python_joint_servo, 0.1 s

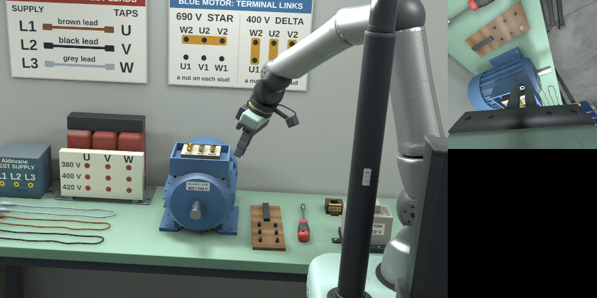R joints -49 12 -4 113 17 36 -37, 372 386 244, 13 36 -93, -94 34 0, 9. Torso joints 513. Camera -1182 352 800, 94 5 -34, 6 -100 4
arm.servo_j([-0.858, 0.208, -0.073, 1.977, 0.301, 0.623, -0.653])
arm.gripper.move(0.009)
torso.move(0.513)

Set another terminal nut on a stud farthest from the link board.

arm.servo_j([-0.883, 0.310, -0.053, 1.773, 0.274, 0.716, -0.600])
arm.gripper.move(0.000)
